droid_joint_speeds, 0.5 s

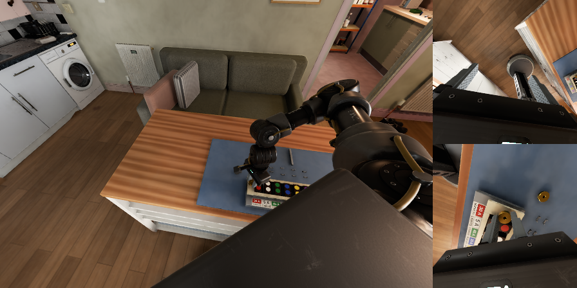R joints 75 55 -111 128 -67 -27 -108, 330 -334 91, 0 0 -100, 100 -4 0, 26. L joints -20 147 26 92 -79 51 122, 463 432 568, 0 0 -100, 0 -100 0, 110. Torso joints 869. Base. Head -29 50. Camera 118 -37 741, 57 -31 -76, -48 -88 0

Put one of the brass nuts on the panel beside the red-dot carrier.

[-0.03, 0.00, 0.00, -0.03, 0.03, -0.02, -0.03, 0.99, 0.00, 0.00, 0.00, 0.00, 0.00, 0.00, 0.00, 0.00, 0.000, 0.000, 0.000, 0.000, 0.00, 0.00]
